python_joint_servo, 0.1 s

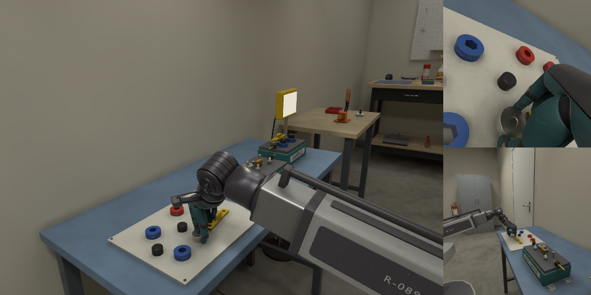R joints -25 104 64 -22 -75 37, 637 219 825, 0 0 -100, 98 -19 0, 18, tips 15 21 122, 15 72 123, 6 36 86, -8 31 78, -18 32 70. Torso joints 390. Base. Camera 53 509 1255, 81 -50 -31, -53 -85 -2
arm.servo_j([-0.441, 1.823, 0.064, -0.377, -1.301, 0.637])
arm.gripper.move(0.018)
arm.move_thumb(0.015, 0.021, 0.122)
arm.move_index(0.015, 0.072, 0.123)
arm.move_middle(0.006, 0.036, 0.086)
arm.move_ring(-0.008, 0.031, 0.078)
arm.move_little(-0.018, 0.032, 0.070)
torso.move(0.390)
base.move(0.000, 0.000, 0.000)

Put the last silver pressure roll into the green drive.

arm.gripper.move(0.001)
arm.move_thumb(0.017, 0.046, 0.113)
arm.move_index(0.019, 0.044, 0.116)
arm.move_middle(0.006, 0.034, 0.083)
arm.move_ring(-0.008, 0.030, 0.074)
arm.move_little(-0.017, 0.031, 0.066)
